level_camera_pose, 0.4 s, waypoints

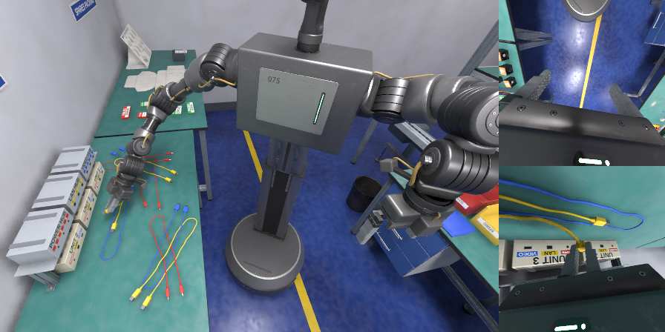R -538 813 535, -49 72 -50, 71 -1 -71, 14. L 322 431 236, 0 100 0, 99 0 14, 110. Camera 883, 4 71 71, 100 -5 0
R366703384451572450571499429014 L580608309500600500599500514110

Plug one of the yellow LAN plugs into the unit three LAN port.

R356708389434572480529500404000
